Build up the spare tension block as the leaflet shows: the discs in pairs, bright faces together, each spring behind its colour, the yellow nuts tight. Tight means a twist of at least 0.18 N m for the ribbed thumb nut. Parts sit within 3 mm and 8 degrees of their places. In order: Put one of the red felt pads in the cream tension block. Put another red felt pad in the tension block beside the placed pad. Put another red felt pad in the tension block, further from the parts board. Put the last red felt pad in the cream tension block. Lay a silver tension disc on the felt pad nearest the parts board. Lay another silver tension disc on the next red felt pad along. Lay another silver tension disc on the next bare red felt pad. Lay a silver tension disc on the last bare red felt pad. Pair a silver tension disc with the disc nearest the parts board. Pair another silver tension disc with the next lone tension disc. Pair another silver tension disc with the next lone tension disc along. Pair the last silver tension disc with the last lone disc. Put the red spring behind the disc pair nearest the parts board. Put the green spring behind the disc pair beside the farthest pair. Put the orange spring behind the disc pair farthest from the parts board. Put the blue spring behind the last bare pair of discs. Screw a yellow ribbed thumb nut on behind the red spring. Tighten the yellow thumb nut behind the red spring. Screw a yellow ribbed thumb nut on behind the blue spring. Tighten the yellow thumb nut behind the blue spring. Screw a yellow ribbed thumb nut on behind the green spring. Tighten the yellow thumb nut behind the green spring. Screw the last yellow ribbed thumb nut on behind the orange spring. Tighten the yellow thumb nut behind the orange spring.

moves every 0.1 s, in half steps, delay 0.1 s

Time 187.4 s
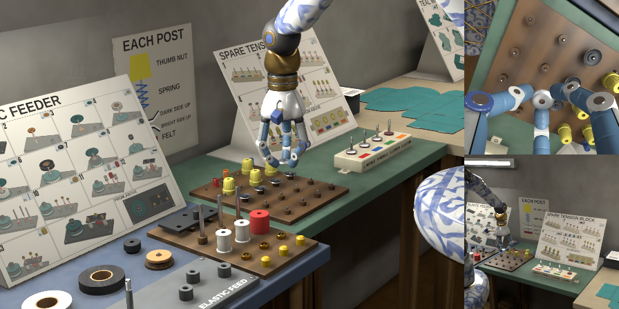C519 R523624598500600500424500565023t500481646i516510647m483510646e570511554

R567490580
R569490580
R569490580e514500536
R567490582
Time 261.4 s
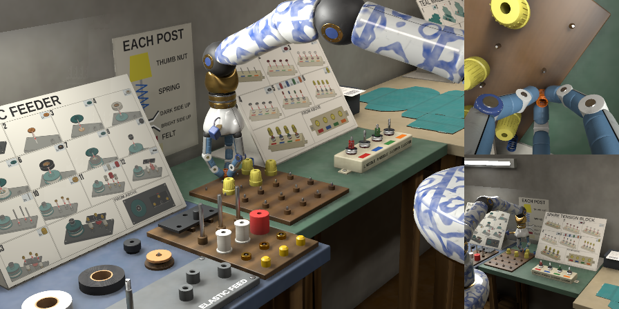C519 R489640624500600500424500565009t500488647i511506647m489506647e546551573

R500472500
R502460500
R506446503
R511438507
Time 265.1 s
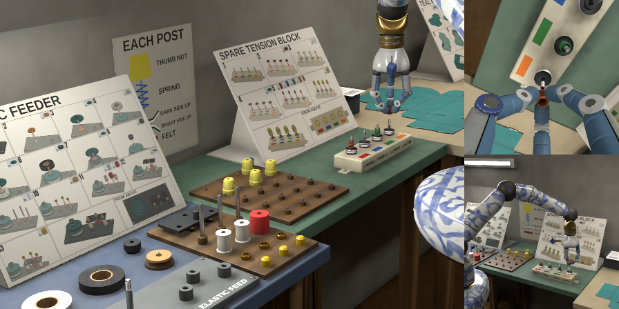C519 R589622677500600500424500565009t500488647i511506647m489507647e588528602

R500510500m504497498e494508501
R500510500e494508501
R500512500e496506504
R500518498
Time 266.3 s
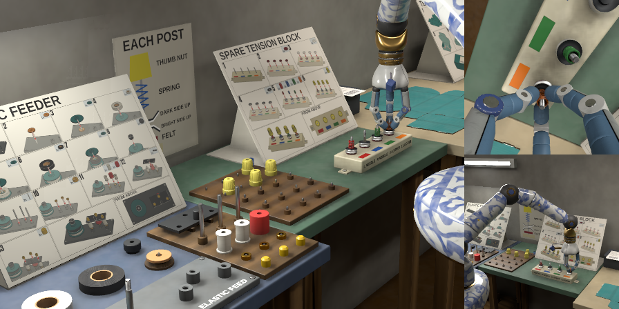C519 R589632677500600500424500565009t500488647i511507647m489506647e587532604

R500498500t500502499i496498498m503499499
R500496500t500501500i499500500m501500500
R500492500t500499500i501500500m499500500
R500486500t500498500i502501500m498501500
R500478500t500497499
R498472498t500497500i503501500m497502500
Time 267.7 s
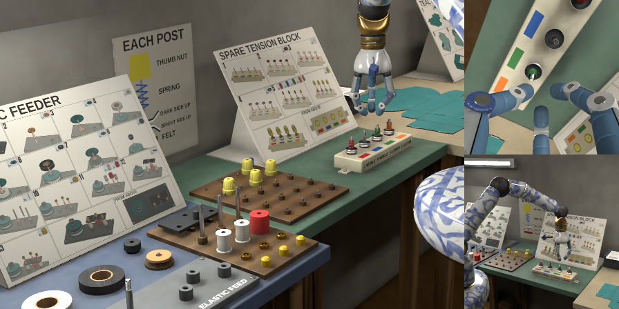C519 R573620666500600500419500559022t500481647i517510647m483509647e581522592

R410504442500486496500
R410504440501484494500
R408502439501484490500
R408502441499486488500
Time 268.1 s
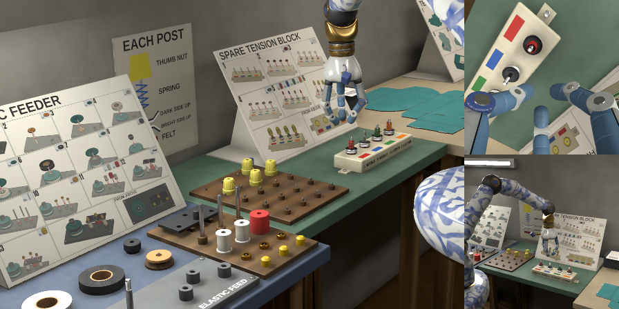C519 R553621653504600501413503550022t500481647i516510647m483509647e571522582

R408504441500484486500
R410506442500484486500
R408504441499484488500
R408504443499486490500
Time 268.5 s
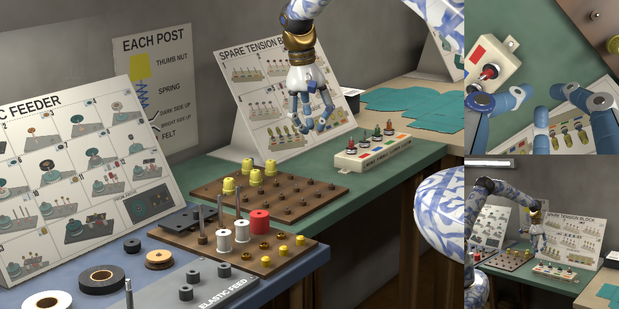C519 R533622639514599502409512539022t500481647i516510647m483509647e561527574

R407506447499486490500e455542473
R408506455499486492500e456550481
R410508476498488496500e464560502
R417510501498490500500e471572525
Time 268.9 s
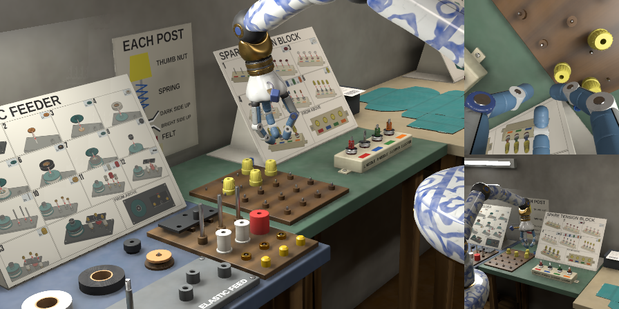C519 R513623629521598504406519529022t500481647i516510647m483509647e552538571

R432512529
R451514545
R471520547
R485528541
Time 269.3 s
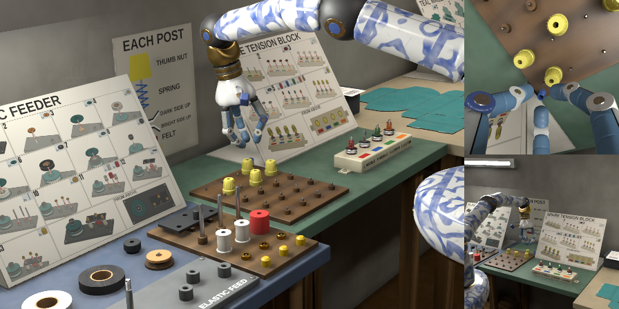C519 R500626634521598504405520526022t500481647i516510647m483509647e549558582

R499530530
R508528521
R509520513
R505512507
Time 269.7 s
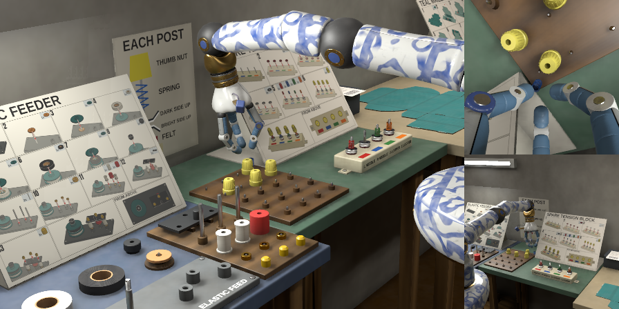C519 R500632640521598504405519526022t500481647i516510647m483509647e550565587

R504506504
hold
hold
hold
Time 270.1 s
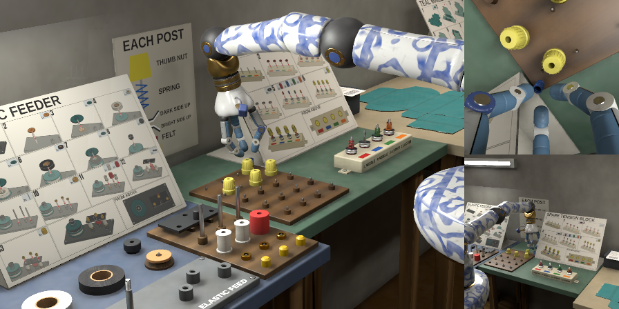C519 R500633641521598504405519526022t500481647i516510647m483509647e550565587

R500502500t500498500i502501500m499501500
R502506500
R504510502
R504514502
R506520503
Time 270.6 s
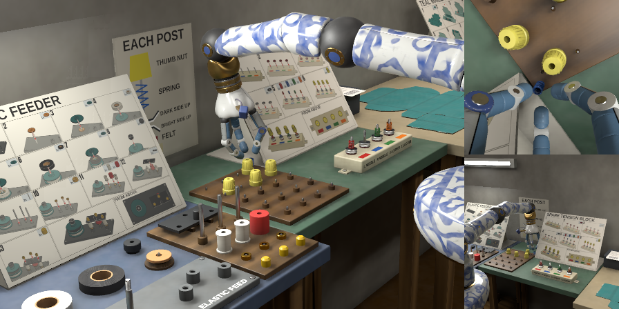C519 R501635641520598504405519526025t500479647i518511647m482510647e550565587

R508522503500498500500
R506518503
R504514502
R504510502
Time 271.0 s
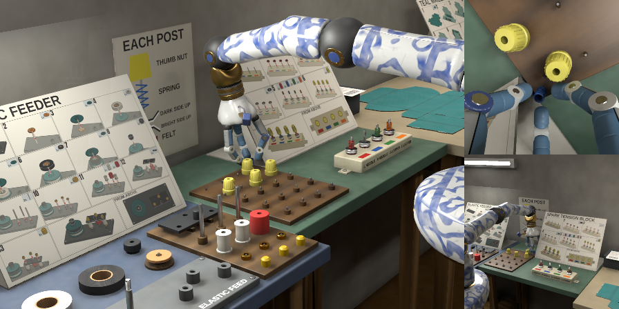C519 R502639641521598504405519525026t500479647i518511647m482510647e550565587

R504506502
hold
hold
hold
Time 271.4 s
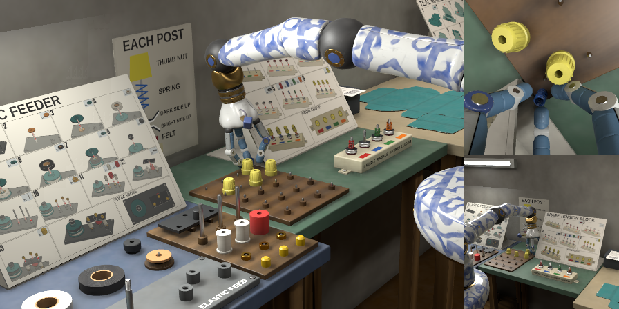C519 R502641642521598504405519525025t500479647i518511647m482510647e550565587

Rt500506500i496497500m506497500
hold
Rt500506500i496497500m506497499
Rt500506500i495497500m506497499
Rt500506500i495497500m506497500
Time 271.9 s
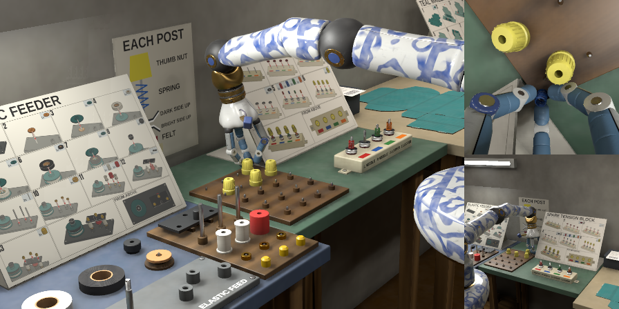C519 R502640642521598504405519525013t500486647i514508647m488507647e550565587

Rt500506500m505497500
Rt500503498i497499498m503498498
Rt500505496i493496496m506496495
R498498500
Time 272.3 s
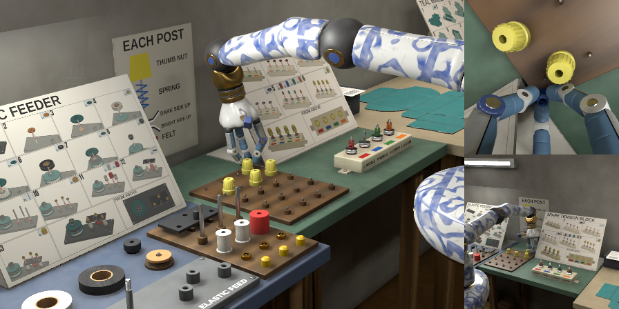C519 R502640642521598504405519525009t500488647i512507647m490506647e550565587

R498494500
R498488498t500504498m505498497
R494480495
R492472495
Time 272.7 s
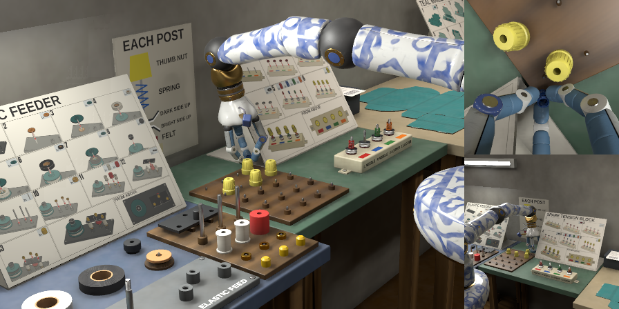C519 R501638641521598504405519525009t500489646i512507647m490505646e550565587

R491464495
R487460490
R482456484
R491460475
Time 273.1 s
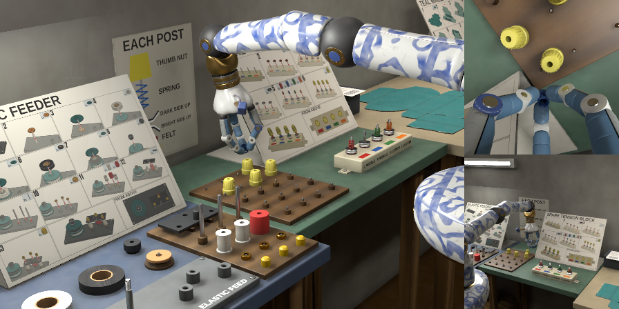C519 R498629639520598504405519525009t500489646i512507647m490506646e550565587

R512466465
R531472457
R550476453
R567480457500502500500e519400438
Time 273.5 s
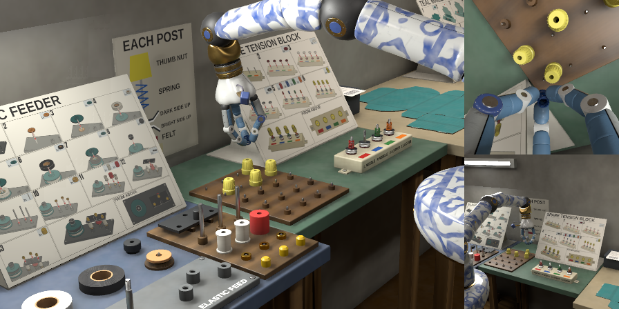C519 R504624631520598504405518525009t500489646i512507647m490506646e550544575

R585482479500508500500t500504499m506499498e527418457
R596484507498516498500
R599486531498522498500
R600488543500524498500
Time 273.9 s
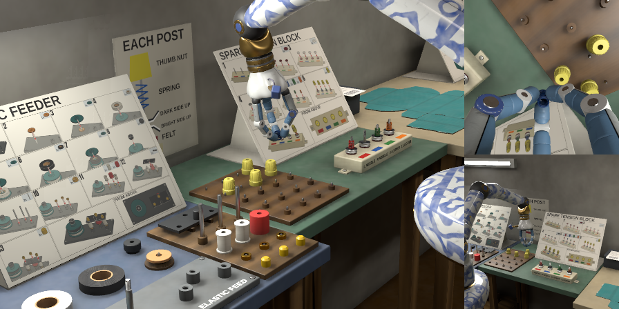C519 R524620631520598502408518535009t500489647i512507647m490506646e558529570

R597488547500524498500
R595490549498524498500
R595490551500524500500
R595490551500524500500
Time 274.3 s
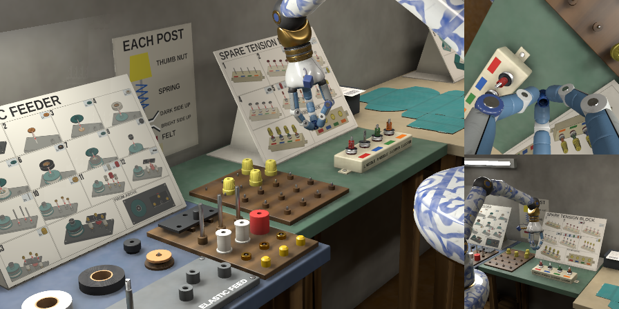C519 R545618642520598498416518551009t500489647i512507647m490506646e565524576

R589490546500522498500
R582490543500520498500
R570494536500516500500
R559500531500510500500e512504521
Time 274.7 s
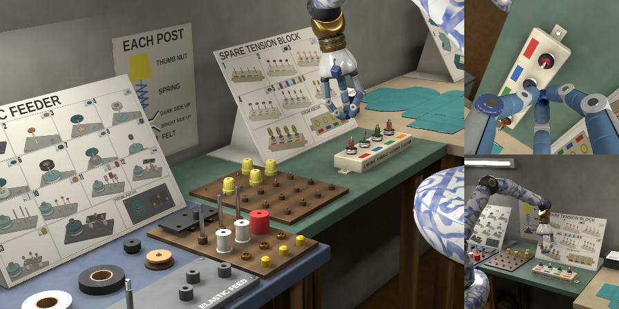C519 R563616651520598495425519563009t500489647i512507647m490506646e571523583

R546510523
R530516516
R515518508
R504516502
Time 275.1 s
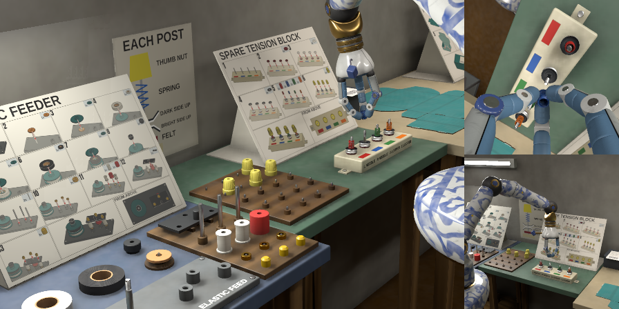C519 R570619655520598494426519564009t500489647i512507647m490506646e572524586

hold
hold
hold
R502500498503500510500
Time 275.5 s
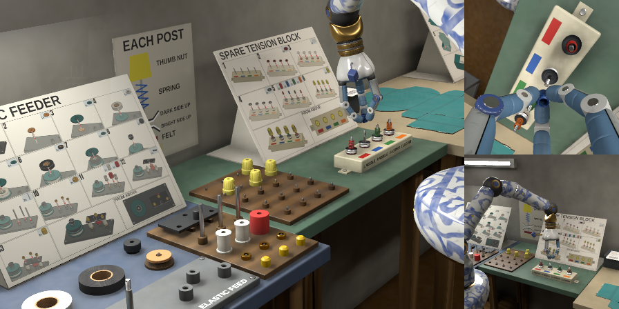C519 R570620655520598494426519564009t500489647i512507647m490506646e572525586

R504502498508500521500
R506502499509500527500
R506502499507500525500
R504502498504500517500
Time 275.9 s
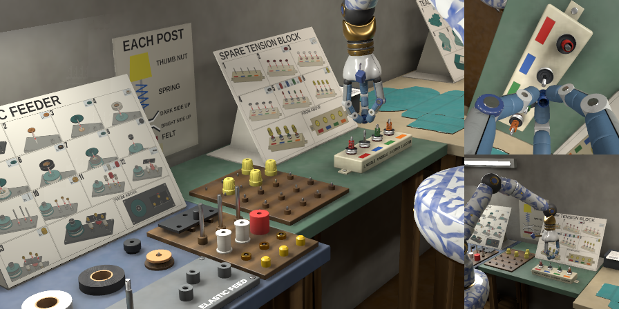C519 R571621655503600500424502565009t500489647i512507647m490506646e579518585

hold
hold
R500498500
hold
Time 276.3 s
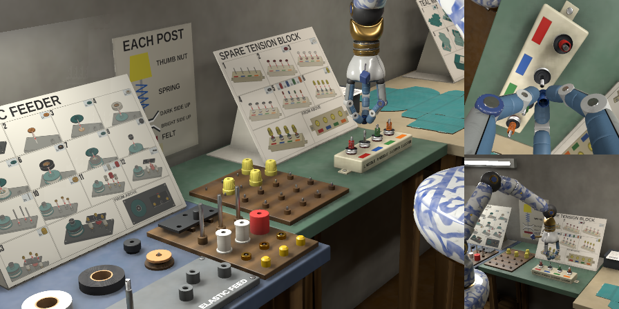C519 R571621655500600500424500565009t500489647i512507647m490506646e580517585

R500502498
R502508498
R502510498
R500512498
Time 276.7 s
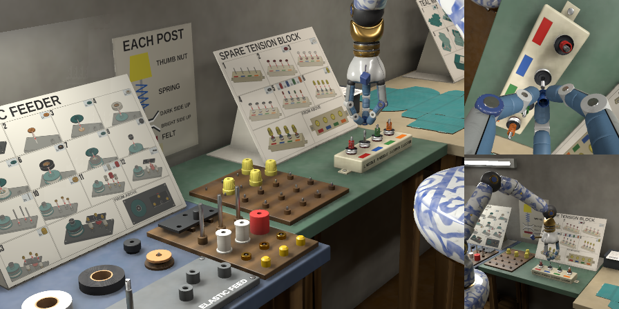C519 R571622654500600500424500565009t500489647i512507647m490506646e580518585

R500512500
R500510500
R500510500
R500512500
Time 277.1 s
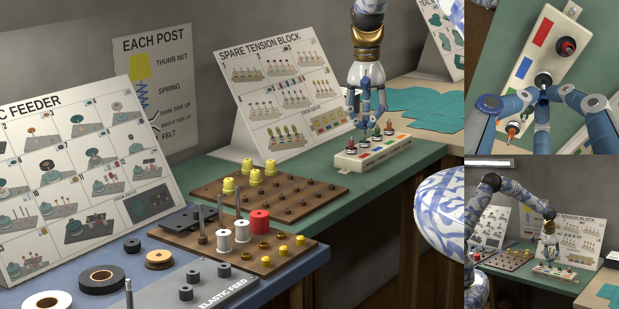C519 R571625654500600500424500565009t500489647i512507647m490506646e579519586

R500518500
R500522500
R500524500
R500522500
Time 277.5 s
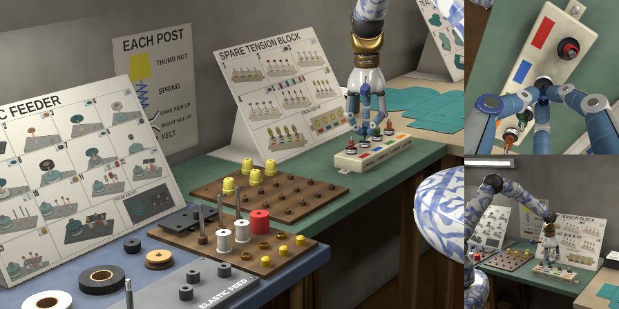C519 R571630654500600500424500565009t500489647i512507647m490506646e579521588

R500516500
R500510500
hold
hold
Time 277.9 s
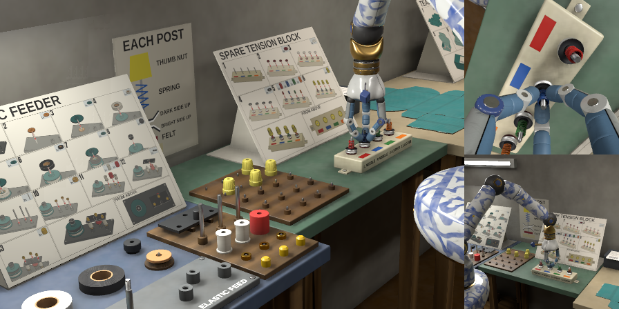C519 R571632654500600500424500565009t500489647i512507647m490506646e578522589

hold
Rt500502499i497498498m503499499
R500496500t500499500i499500500m501500500
R500492500i501500500m499500500
R500488500t500498500i501501500m498501500
R500480500t500498500i502501500
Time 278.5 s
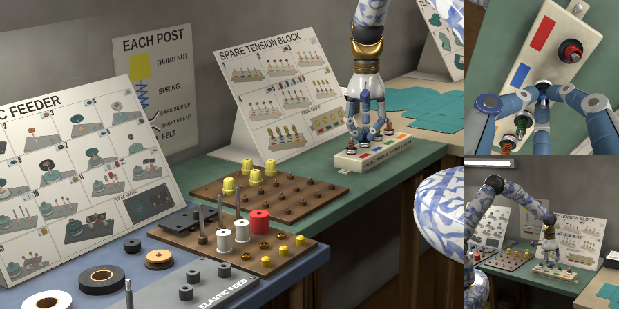C519 R571631654500600500424500565011t500487647i513508647m489507647e578521588

R500470498t500497500i503502500m497502500
R494462495t500491500i507504500m493504500
R485460492t500489500i509505500m490505500
R463468486500496500500i506503500
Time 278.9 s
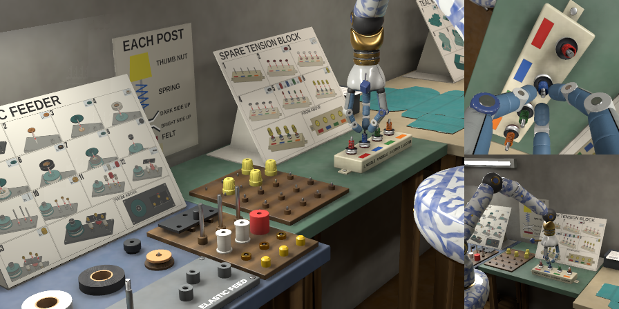C519 R570624654500600500424500565021t500481647i517510647m485509647e580518585

R444480476498494500500
R431492468498492500500
R422502463500490500500m499501500e467506472
R412506460500490500500
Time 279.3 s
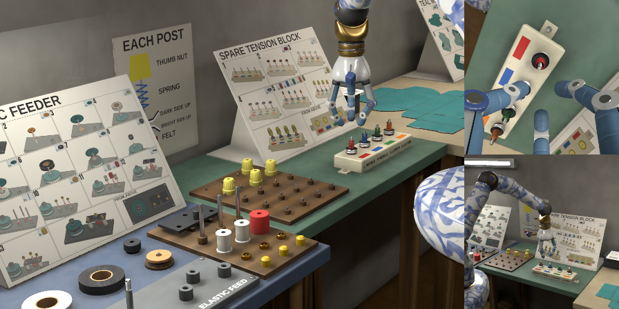C519 R557621648500600500421500561034t500475647i522512647m478512647e575517579

R402506455500488500500
R402506455500488500500
R402508455500488500500
R406508457500488502500
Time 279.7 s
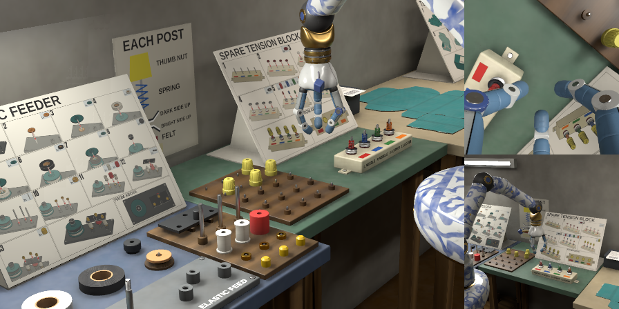C519 R536622638501600500416501554035t500475647i522512647m478513647e567521574

R412508460500488502500
R425512465500492502500
R437518469500494500500
R458524481
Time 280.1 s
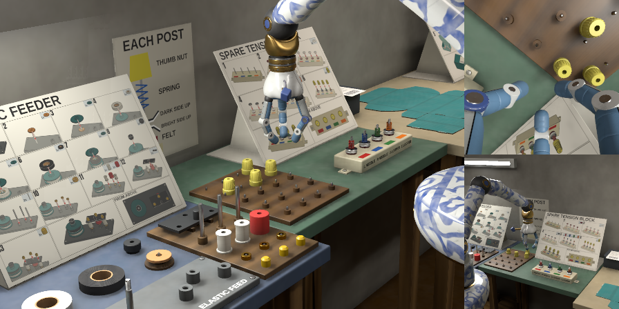C519 R520624631500600500412500548035t500475647i522512647m478513647e562525571

R477530489
R492526495
R498518498
R500510500
